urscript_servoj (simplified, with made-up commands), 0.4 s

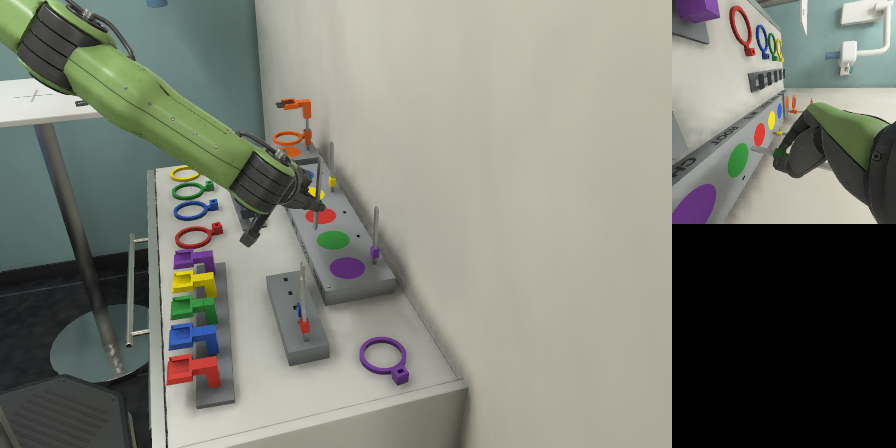R joints -32 64 31 67 -2, 235 -707 120, 63 -45 -63, 60 80 4, 2, tips 16 34 124, 17 59 125, 7 45 63, -10 43 55. Torso joints 886. Base. Camera -513 -1034 602, 78 30 -54, 36 -93 0
servoj([-0.5654, 1.1230, 0.5326, 1.1756, -0.0275])
rq_move(249)
set_thumb([0.016, 0.034, 0.124])
set_index([0.017, 0.059, 0.125])
set_middle([0.007, 0.045, 0.063])
set_ring([-0.010, 0.043, 0.055])
set_torso([0.886])
set_base([0.000, 0.000, 0.0000])

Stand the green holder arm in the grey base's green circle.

servoj([-0.4681, 1.1496, 0.5427, 0.9600, 0.0482])
rq_move(255)
set_thumb([0.018, 0.043, 0.121])
set_index([0.018, 0.049, 0.122])
set_base([0.000, 0.000, -0.0001])
